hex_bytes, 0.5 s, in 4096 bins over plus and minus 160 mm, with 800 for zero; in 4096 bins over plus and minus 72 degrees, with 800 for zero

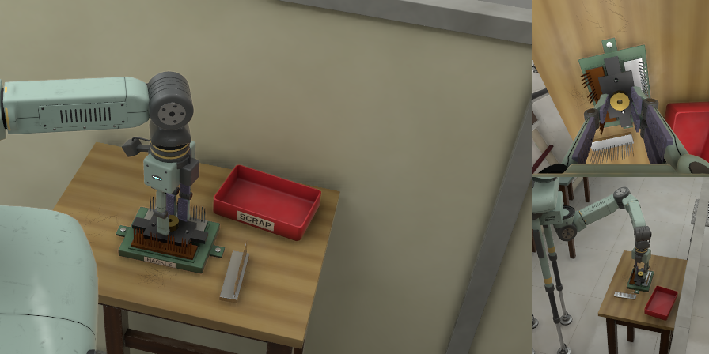R -93 1004 1066, 0 100 0, 42 0 91, 35. Base. Camera 1065, 5 65 76, 100 -7 0

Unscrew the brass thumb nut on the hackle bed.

7FE8058138027FBE19B4B800800800
